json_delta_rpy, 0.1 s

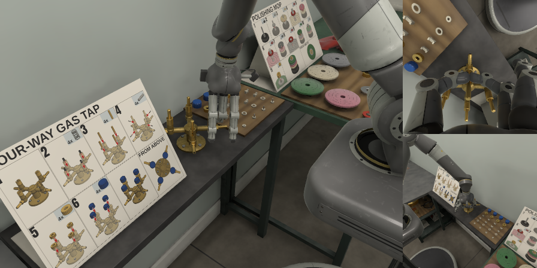R 531 -73 99, 8 8 -99, -71 71 0, 0, tips 0 -12 157, 30 100 174, 0 7 160, -30 101 174. Base. Camera 8 666 727, 49 -62 -61, -79 -62 0

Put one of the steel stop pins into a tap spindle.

{"arm": {"position": {"x": 0.6, "y": -0.1, "z": 0.8}, "rotation": {"roll": -0.4, "pitch": 0.5, "yaw": 0.0}}}
